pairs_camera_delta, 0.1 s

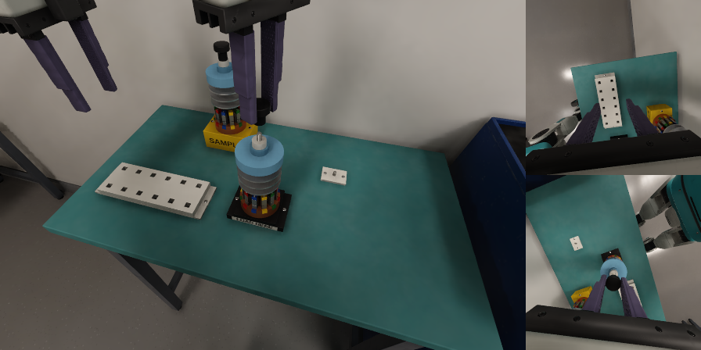R -5 -98 355, 1 66 75, -69 55 -47, 32. L -302 -146 441, 0 66 75, 27 -72 64, 60. Base. Head 5 49. Camera 462, 0 -66 -75

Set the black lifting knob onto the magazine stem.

R: position x=-1 y=+12 z=+12 rotation rx=-0.4 ry=-1.4 rz=-0.9 grip=-6 | L: position x=+1 y=+0 z=+1 rotation rx=-0.1 ry=-0.1 rz=+0.1 | base forward=+0 left=+0 turn_left=+0.0
